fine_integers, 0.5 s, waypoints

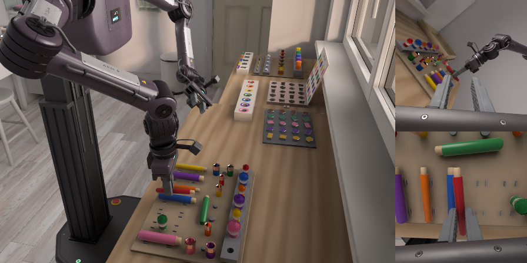R 375 -323 64, 5 5 -100, 9 -99 -5, 12. L 377 39 145, 25 -97 7, -66 -12 74, 31. Base. Camera 626 -1067 692, -19 85 -50, 98 22 0
37531,-32268,6448,-30896,-1359,-836,1210,37686,3868,14499,15096,-3719,7863,3146,0,0,0

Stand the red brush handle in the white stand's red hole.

37392,-15556,9944,-27799,-7829,-4724,2,38066,2633,13634,15104,-3710,7866,3146,-15,21,1
